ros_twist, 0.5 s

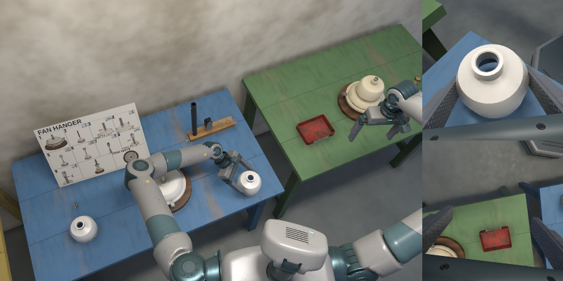R 522 -422 440, 0 0 -100, 0 100 0, 128. L 529 -29 47, -30 -64 -71, -91 42 0, 102. Base. Camera -129 209 1655, 48 -4 -88, -6 -100 2

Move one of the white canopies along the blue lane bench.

right_twist: {linear: {x: 0.000, y: 0.000, z: 0.000}, angular: {x: 0.00, y: 0.00, z: 0.00}}
right_gripper: {position: 0.128}
left_twist: {linear: {x: -0.004, y: -0.005, z: -0.025}, angular: {x: 0.00, y: 0.00, z: 0.00}}
left_gripper: {position: 0.093}
cmd_vel: {linear: {x: 0.000, y: 0.000}, angular: {z: 0.000}}
